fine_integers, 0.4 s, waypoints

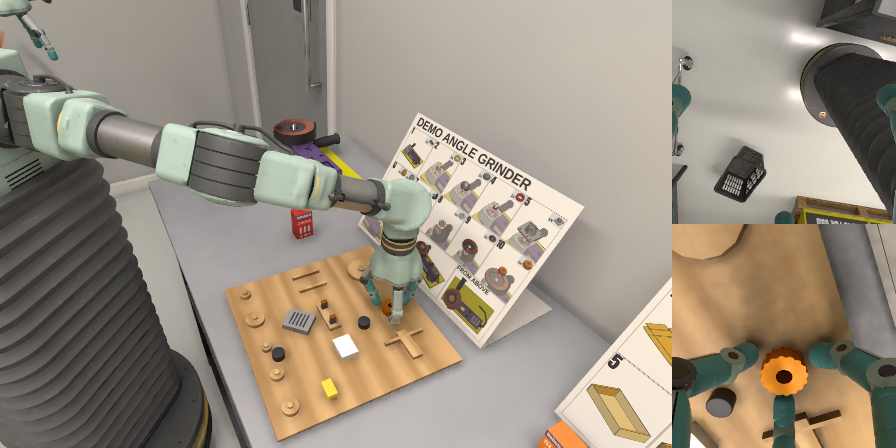R 139 -787 25, 0 0 -100, -18 -98 0, 44, tips 0 -30 147, 26 15 147, -26 15 147. L 392 226 338, 0 0 -100, 0 -100 0, 142, tips 0 82 147, 71 -41 147, -71 -41 147. Base. Camera -439 -868 663, 75 25 -61, 31 -95 0
13852,-78749,2550,-31265,2845,34,4409,0,-3035,14667,2590,1504,14665,-2575,1508,14682,39184,22610,33757,31412,2,-35,14210,0,8200,14657,7109,-4104,14653,-7109,-4104,14653,0,0,0

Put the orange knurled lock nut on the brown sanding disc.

13852,-78744,2548,-31263,2841,38,3082,0,-2294,14666,1987,1143,14668,-1891,1100,14691,39210,22603,33751,31417,4,-29,14210,0,8202,14656,7110,-4105,14652,-7109,-4104,14653,-4,-14,-3
